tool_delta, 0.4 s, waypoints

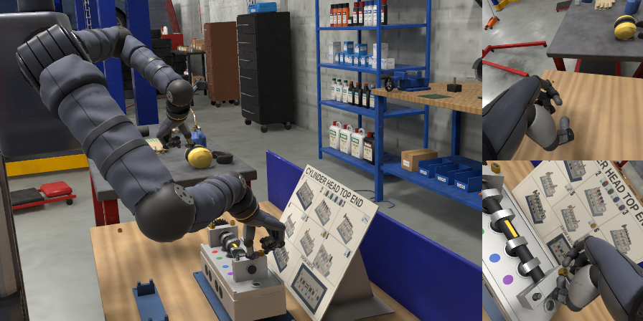R 21 530 1232, 0 100 -2, 71 1 70, 8, tips 17 30 106, 18 64 108, 7 44 74, -10 40 65, -22 39 60. L -189 358 1667, 30 92 25, 78 -8 -62, 12, tips 17 -28 106, 17 -66 108, 6 -44 74, -10 -40 66, -21 -39 59. Base. Camera 1452, -1 23 97, 100 5 0

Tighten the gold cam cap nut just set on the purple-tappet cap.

R502501499500501424499i500498500m500500499r500500500l500500499 L500500499500500500501t500501500i500499500m500500499r500500500l501500498 B500500500
